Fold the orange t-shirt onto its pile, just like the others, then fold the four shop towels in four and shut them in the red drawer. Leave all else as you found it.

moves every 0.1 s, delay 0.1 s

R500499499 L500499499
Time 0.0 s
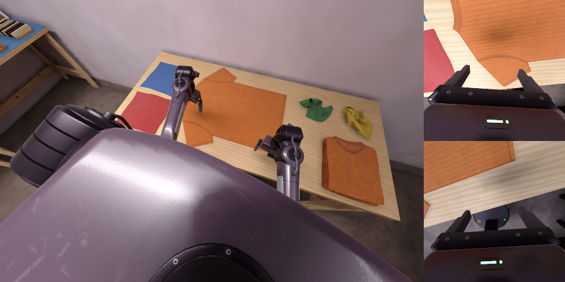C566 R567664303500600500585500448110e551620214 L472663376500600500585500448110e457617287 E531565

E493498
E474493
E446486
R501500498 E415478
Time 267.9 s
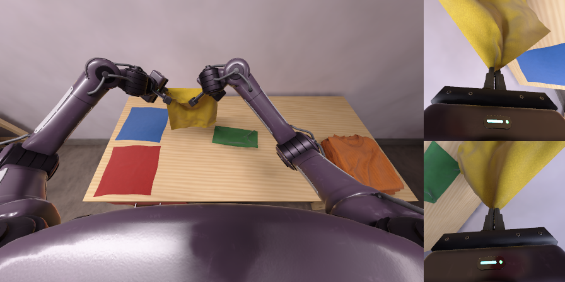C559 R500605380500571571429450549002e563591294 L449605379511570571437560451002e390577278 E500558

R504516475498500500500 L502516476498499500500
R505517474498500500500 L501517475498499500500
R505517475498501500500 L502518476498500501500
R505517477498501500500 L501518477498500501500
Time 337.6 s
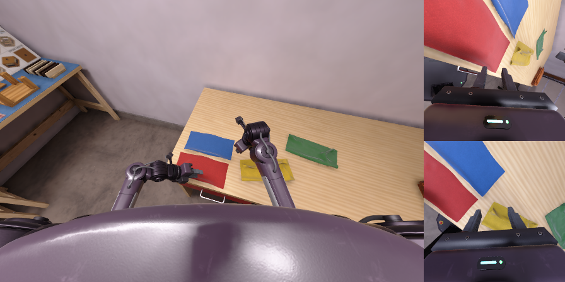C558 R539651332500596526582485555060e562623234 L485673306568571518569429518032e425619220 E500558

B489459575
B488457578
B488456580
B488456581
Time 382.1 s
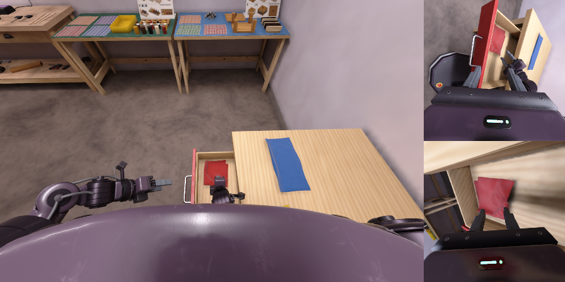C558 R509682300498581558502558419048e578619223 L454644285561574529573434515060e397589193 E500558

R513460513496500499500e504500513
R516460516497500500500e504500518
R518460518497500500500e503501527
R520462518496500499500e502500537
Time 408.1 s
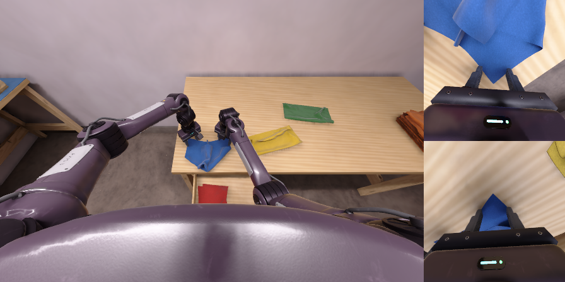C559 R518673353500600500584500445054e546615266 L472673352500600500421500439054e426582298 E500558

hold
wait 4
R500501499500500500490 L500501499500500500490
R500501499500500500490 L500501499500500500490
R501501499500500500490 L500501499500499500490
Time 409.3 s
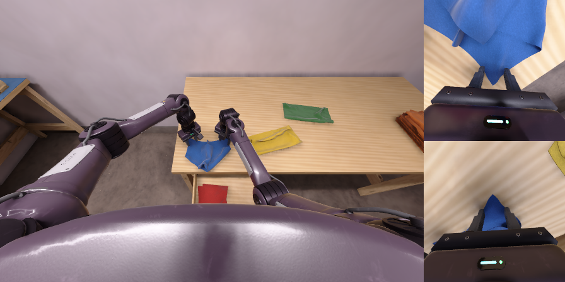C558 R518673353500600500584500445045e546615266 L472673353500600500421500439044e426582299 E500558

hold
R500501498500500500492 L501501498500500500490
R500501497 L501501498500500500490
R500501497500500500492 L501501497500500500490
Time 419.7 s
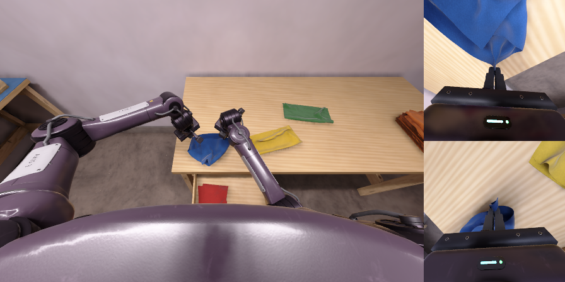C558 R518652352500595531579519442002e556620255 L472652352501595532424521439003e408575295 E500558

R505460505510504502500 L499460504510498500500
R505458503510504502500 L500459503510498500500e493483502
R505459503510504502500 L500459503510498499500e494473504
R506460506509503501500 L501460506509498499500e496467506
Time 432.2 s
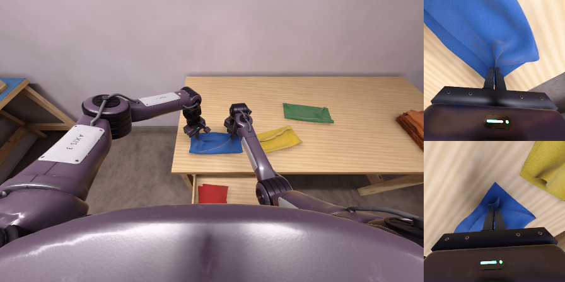C559 R530671359500600501570501429002e548614269 L479670359501600502429502430003e436567306 E500558

R501503499 L500503498
hold
hold
L500499499
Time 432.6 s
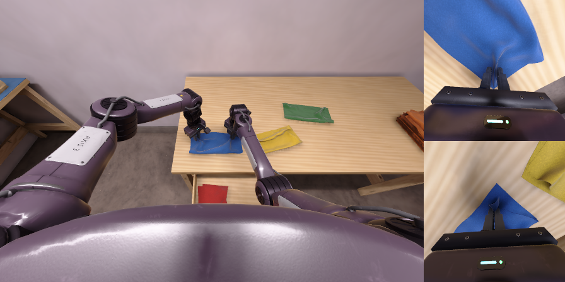C559 R530673359500600500570500429008e548613270 L479673358501600500429500430017e438569306 E500558

R500500499
R501500499500500500509 L500499499500500501508
R502499500 L498499499
R503500501500500500508 L497499500500500500509
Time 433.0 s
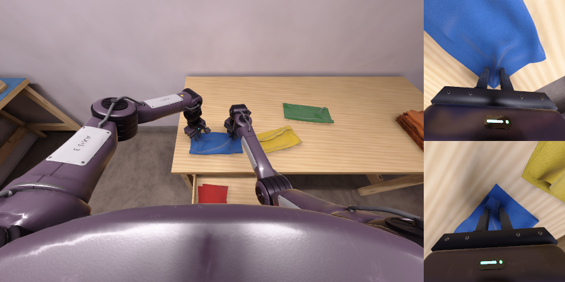C559 R530673359500600500570500429023e548613270 L479673359501600500429500430023e439569306 E500558

R503500501 L496499501
R502499501500500500509 L497499501501500500508
R503500501 L497499500
R503500501500500500508 L497499500500500500509
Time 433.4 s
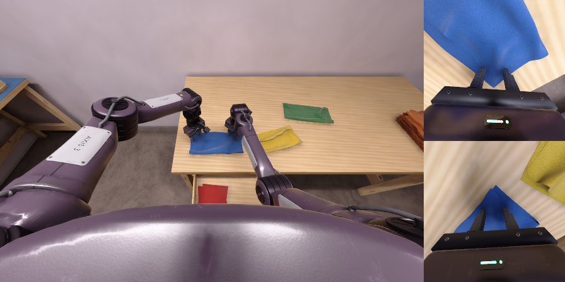C559 R531673360500600500570500429042e548613271 L478673360500600500429500430042e439569306 E500558

R503500501 L497499500
R503500501 L498500500
R504500500 L497500500
R503500500 L498499500
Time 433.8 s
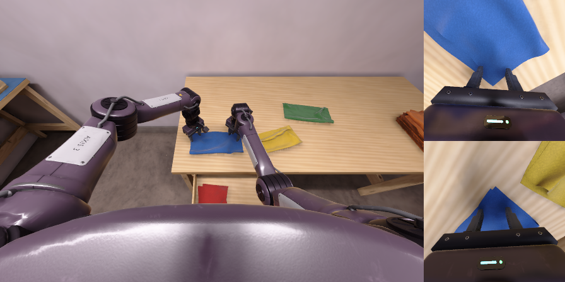C559 R532673361500600500570500429050e548612271 L476673360500600500429500430051e439569306 E500558

hold
hold
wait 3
L499499497
hold
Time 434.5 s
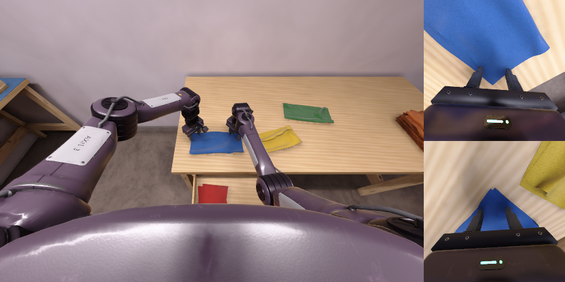C559 R533673361500600500570500429050e548612272 L476673361500600500429500430051e439569306 E500558

hold
hold
hold
R502490499503500500500 L498490499
R503481498506500500500 L496481498
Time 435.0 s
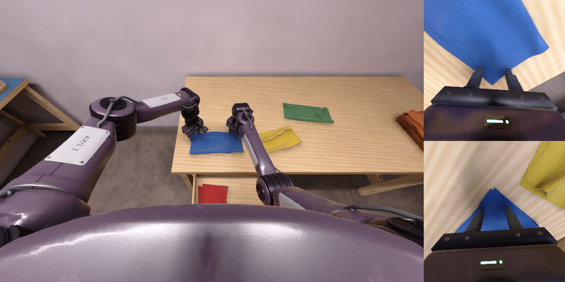C559 R533673361500600500570500429050e548612272 L476673360500600500429500430051e438568306 E500558

R502476495508497499500 L491474496504500500500
R501475491509494499500 L487472492507500500500e463481497
R499474488510491498500 L483469491509500500500e460480494
R498474487511490498500 L481469490511500500500e459482490
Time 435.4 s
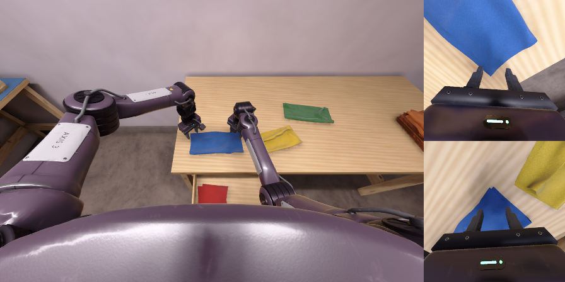C559 R534665360500600509573506432050e551616264 L473664359500600504429503430051e426562305 E500558

R498475487511489498500 L481468490512500500500
R499477488510490498500 L482470491511500500500
R499485492506494499500 L489481494506500500500
hold
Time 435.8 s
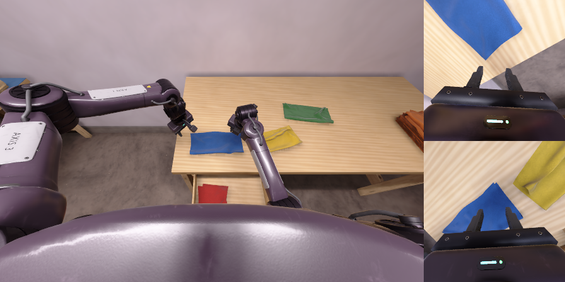C558 R533653354501596527583514447050e557620254 L464649356500597523429516432051e408554300 E500558

L501500500500500500500
hold
hold
hold
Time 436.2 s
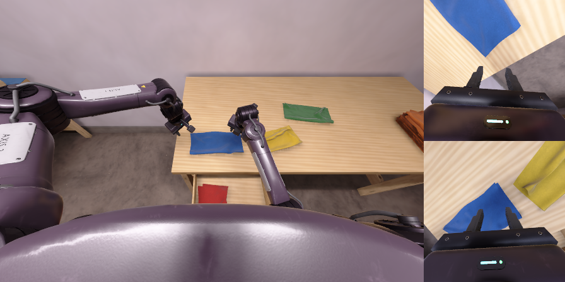C559 R533652354500596528584515448050e557620253 L463648355500597524429517432051e406554299 E500558

hold
R501499498
R501499498
hold
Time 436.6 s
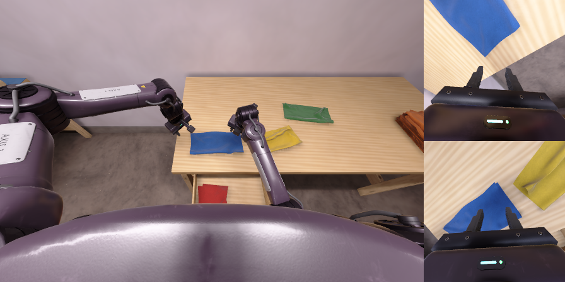C558 R533652354500596529584515448050e557621253 L463648355500597524429518432051e406554299 E500558

hold
R486505496498493499540 L484496494
R473511494495486497540 L467493489
R467512494494483496540 L460492487
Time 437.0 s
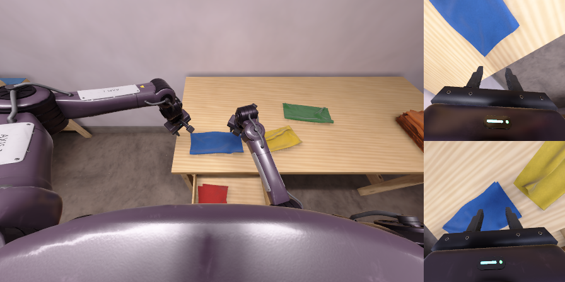C559 R531653353500596527586514452050e556620253 L460648354500597524429517432051e403553297 E500558

R467512494494483496540 L460492487
R468513494494483496538 L462492487
R472513495494484497500 L464492487e477492477
R479514497493486498500 L465492486
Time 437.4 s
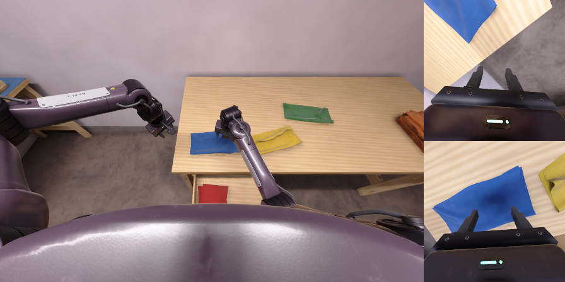C558 R517659351500598518597504475083e552619258 L443644349501597525429518432051e391551287 E500558

R487516499493488499500 L466491485
R490516501492489500500 L466492484
R491515500492489500500 L468492484
R494514499495492500500 L473493486
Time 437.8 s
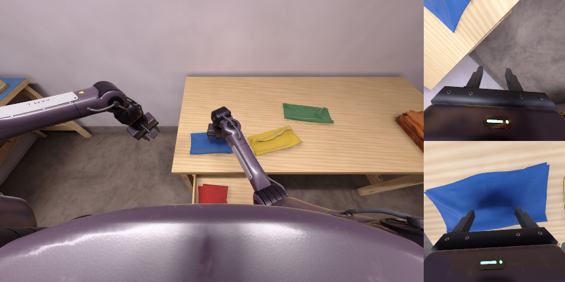C558 R509666351500600506600500494092e545616264 L428641344501597525429518432051e380549275 E500558

R497512499497496500500 L478494488
R500510499498499500500 L483495490
R501508500499500500500 L487496492
R501507499 L490498494
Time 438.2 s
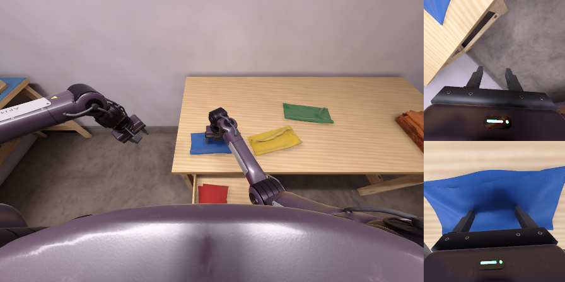C558 R507672351500600500600500502092e543614267 L417639339501597525429518432051e375548265 E500558

R501505499 L493499496
R501503499 L497499497
hold
hold
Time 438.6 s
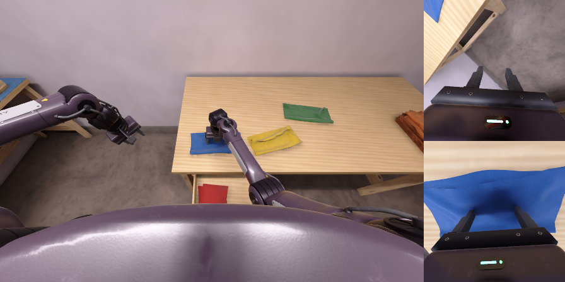C558 R507674351500600500600500502092e543613268 L414638337501597525429518432051e374548262 E500558

hold
hold
hold
L501499500
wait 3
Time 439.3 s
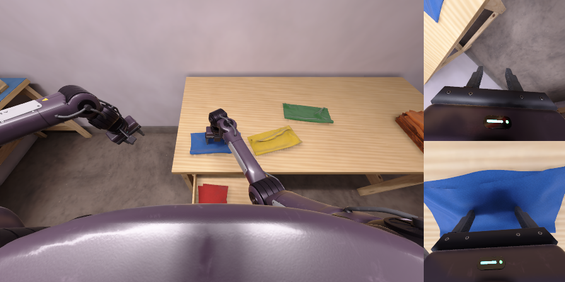C558 R507673352500600500600500502092e543613268 L414638337501597524429518432051e374548262 E500558

R501503499500500500490
hold
hold
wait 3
R501503498500500500490
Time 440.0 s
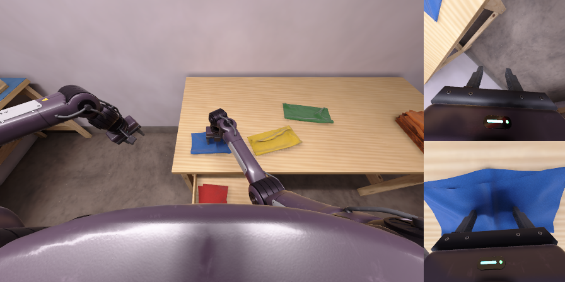C558 R507673352500600500600500502082e543613269 L414638337501597524429518432051e374548262 E500558

R501503498500500500490
R502503498
hold
R502503498500500500490
R502503498500500500490
R502503498499500500490
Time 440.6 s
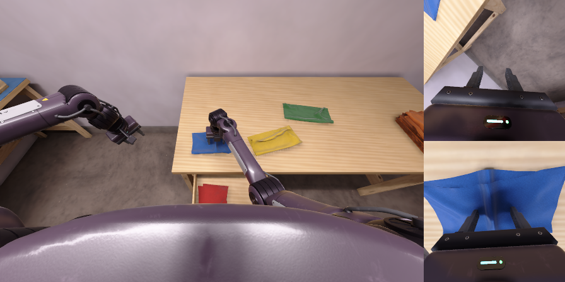C558 R507673352500600500600500502072e543613268 L414638337501597524429518432051e374548262 E500558

hold
hold
hold
R501503498500501500490
R502503498500501500490
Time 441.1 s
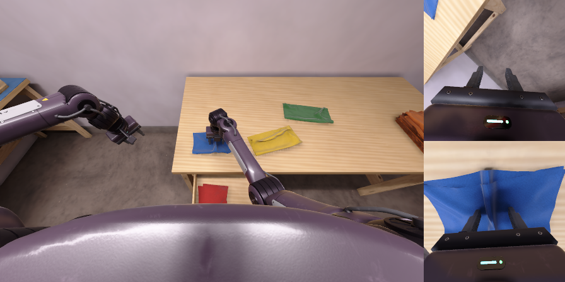C558 R507673352500600499600500502063e543613269 L414638337501597524429518432051e374548262 E500558

R502503498500500500500
hold
R502503498500500500492
hold
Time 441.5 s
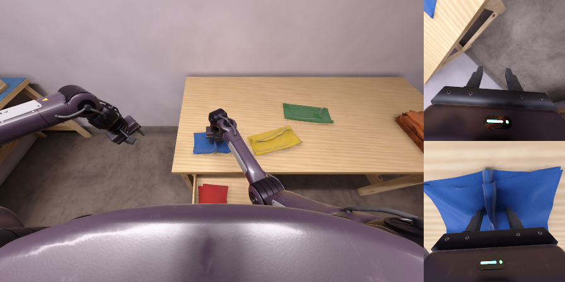C558 R507673352500600500600500502046e543613268 L414638337501597524429518432051e374548262 E500558

hold
hold
R502503498500500500490
R502503498500500500490
hold
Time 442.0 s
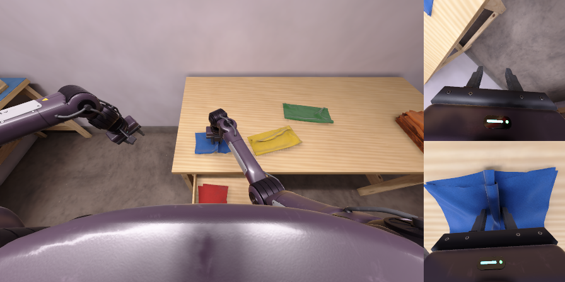C558 R507673352500600500600500502035e543613268 L414638337501597524429518432051e374548262 E500558

hold
R502503498499500500490
R502503498499500500490
R501503498500500500490
hold
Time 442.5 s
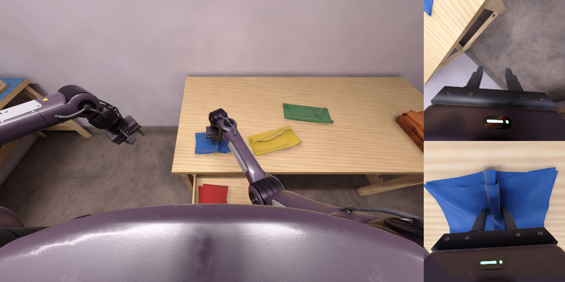C558 R507673352500600500600500502035e543613269 L414638337501597524429518432051e374548262 E500558

hold
hold
R502503498499500500490
R502503498499500500490
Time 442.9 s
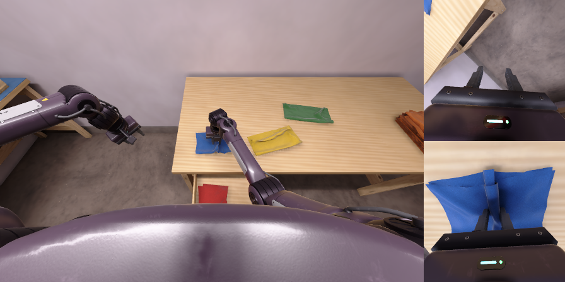C558 R507673352500600500600500502026e543613268 L414638337501597524429518432051e374548262 E500558

hold
hold
R502503498500501500493
hold
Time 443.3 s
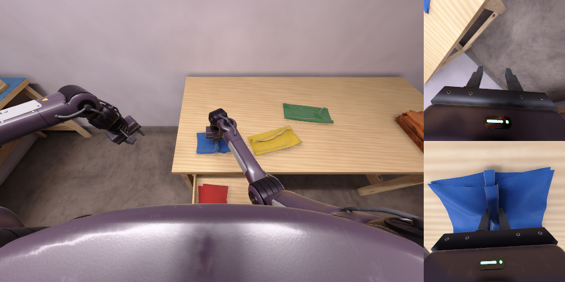C558 R507673352500600499600500502011e543613269 L414638337501597524429518432051e374548262 E500558

R503503497500500499500
R503503497500500499495
R503503498500500500495
R502505497
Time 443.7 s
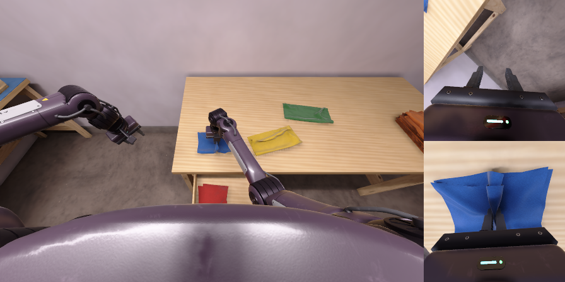C558 R507673352500600500600500502006e543613268 L414638337501597524429518432051e374548262 E500558

hold
hold
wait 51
R501496497501500500500
R501489496502501500500
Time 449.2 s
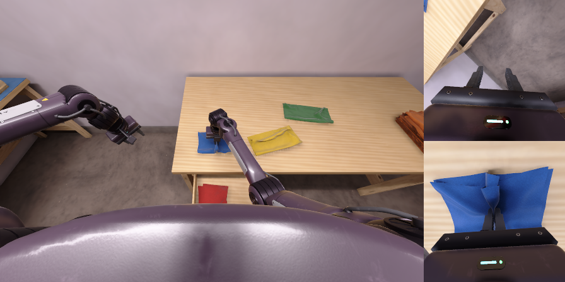C558 R507673352500600500600500502004e543613268 L414638337501597524429518432051e374548262 E500558

R501484497503501500500 L501499499
R501483496504500500500
R501484496504500500500
R501485496504500500500
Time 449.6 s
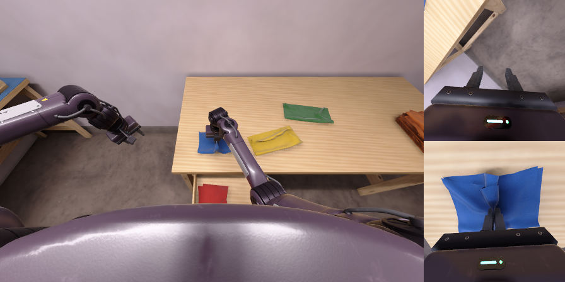C558 R507668350500600504600500501004e544615265 L414638337501597524429518432051e374548261 E500558

R501484497505500500500
R501485496504500500500
R501490497502501500500
hold
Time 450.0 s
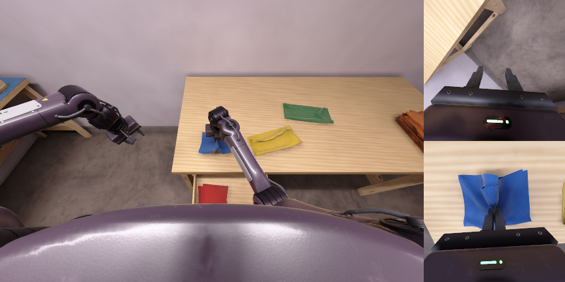C558 R507661349500599511600500501004e547617262 L414638337501597524429518432051e374548262 E500558

hold
hold
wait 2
R502499499
R502499500
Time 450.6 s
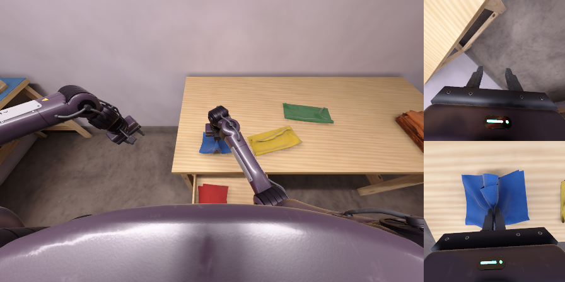C558 R507660349501599511600499501004e547617262 L414638337501597524429517432051e374548262 E500558

hold
hold
hold
R500486495504500500500
R499473490508500501500
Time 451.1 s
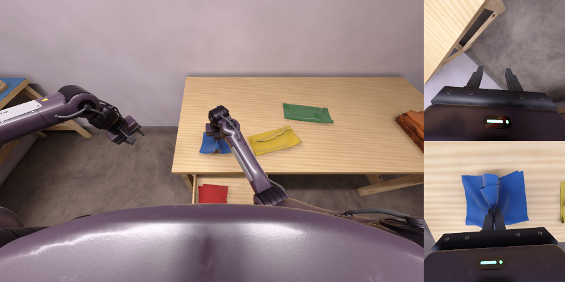C558 R507660349501599511600499501004e547617262 L414638337501597524429517432051e374548262 E500558

R498468488509501501500
R497469488508501500500
R494474485507501500500
R490480481506501501500
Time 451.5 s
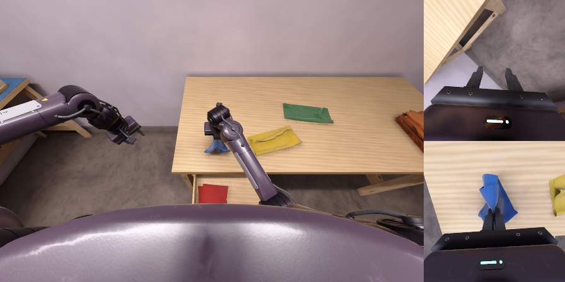C558 R506648345500597523600500500004e551619258 L414638337501597524429518432051e374548262 E500558

R488482477505500501500
R486484475505500501500
R484488475504500501500
R482492475501500502500
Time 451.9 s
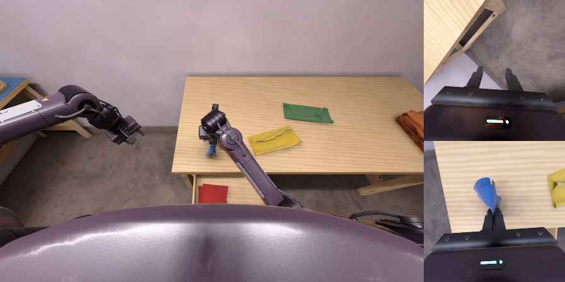C558 R500640336499595532600501499004e557620254 L414639337501597524429518432051e374548262 E500558

R480495474500500502500
R479497474500500502500
R479498474499500502500
R479498474499500502500
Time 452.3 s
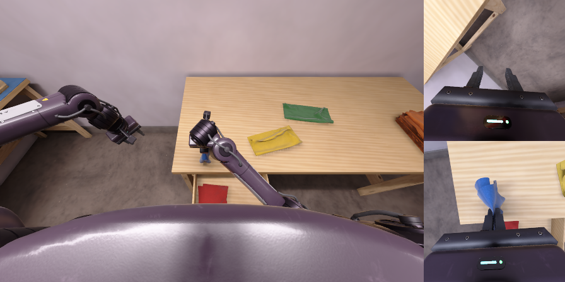C558 R491637325497594534600504499004e558620254 L414639337501597524429518432051e374548262 E500558

R479498474499500502500
R479498474499500502500
R479500474498499502500
R479503474497499502500
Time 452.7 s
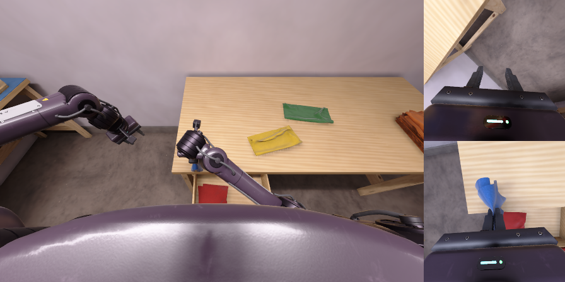C558 R482637314495595532600506499004e557620254 L414638337501597524429517432051e374548262 E500558

R479504473497500502500
R479503473497500502500
R480503473497499502500
R480504473497499502500
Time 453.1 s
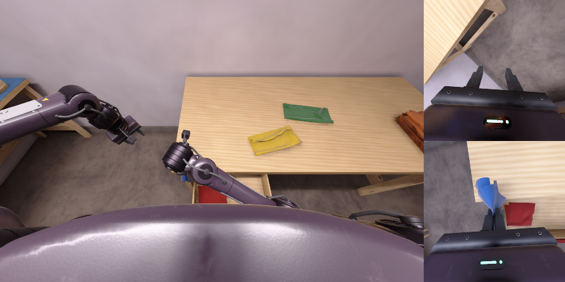C558 R472638303492596528600509499004e553620253 L414639337501597524429517432051e374548262 E500558

R480506474497500503500
R481508475497500503500
R484516479496499502500
R486523484495499501500
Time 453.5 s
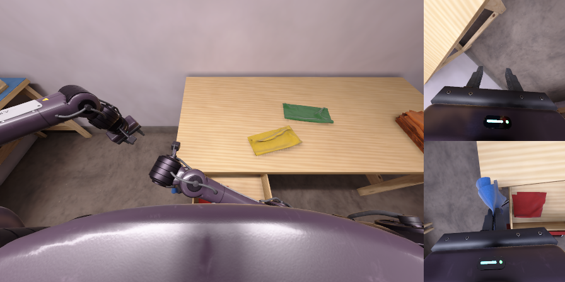C558 R463641292489596524599512499004e550621251 L414639338501597524429518432051e374548262 E500558

R489528488494499501500
R493530490494499501500
R496531493494499501500
R498529495495500501500
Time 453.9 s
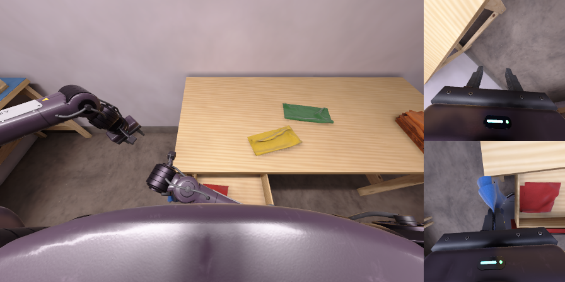C558 R458653286487598515599513499004e547622246 L414639338501597524429518432051e374548262 E500558

R500518497497500501500
hold
hold
hold
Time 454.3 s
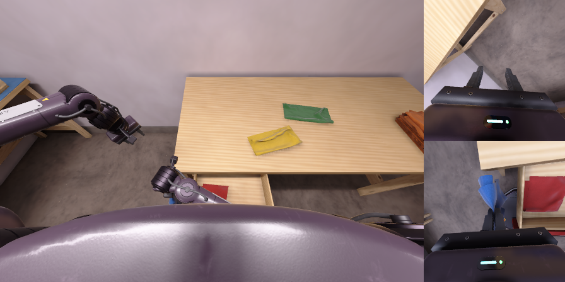C558 R457662285486599510599514499004e546622242 L414639338501597524429517432051e374548262 E500558

hold
hold
hold
hold
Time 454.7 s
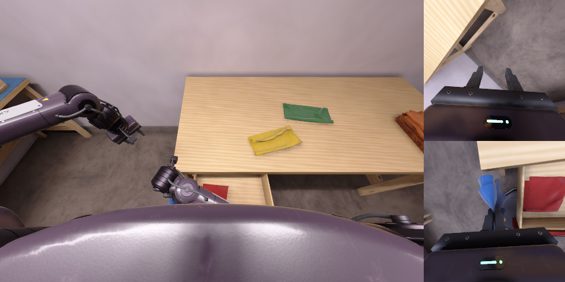C558 R457661285486599510599514499004e546622242 L414639338501597524429518432051e374548262 E500558

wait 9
Re495499498
R501502499
R503511499499500501500
R504519498498500501500
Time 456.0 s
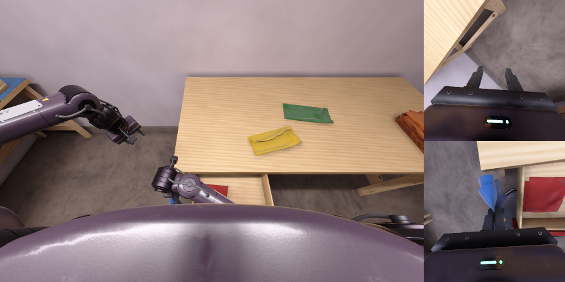C558 R457662285486599510599514499004e545622241 L414639338501597524429518432051e374548262 E500558

R505521498497499502500
R508520498497499503500
R515515498498500504500
R520511498498500506500
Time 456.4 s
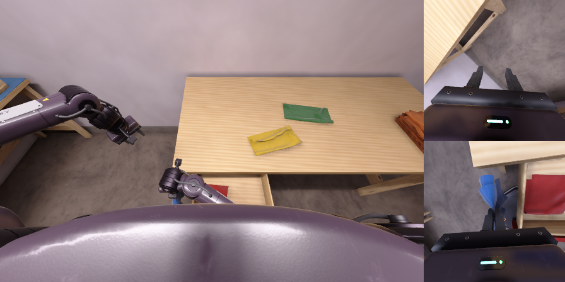C558 R458670285484599507599516499004e547622238 L414639338501597524429517432051e374548262 E500558

R521509498498500507500
R521509498498499506500
R521508498498499506500e507499479
R520508498498500507500
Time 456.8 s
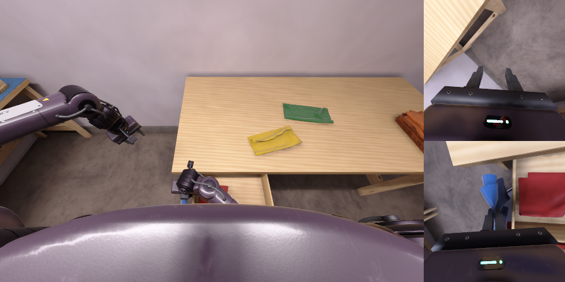C558 R467676284475597503597525499004e552623228 L414639338500597524429517432051e374548262 E500558

R521508498499500506500
R522508497500500506500
R522508497499500507500
R521507498499500507500
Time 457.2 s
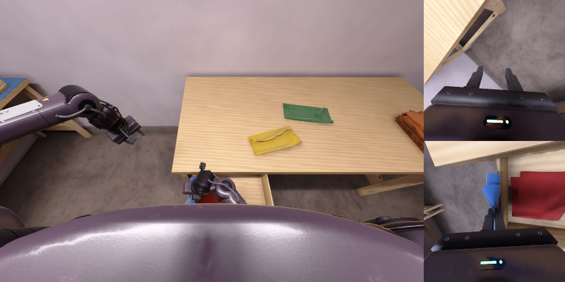C558 R477679284466594501594534499004e555621218 L414639338501597524429518432051e374548262 E500558

R521508498500500506500
R521509499500500506500
R521510499500500506500e497498493
R520511499500500506500e500499497
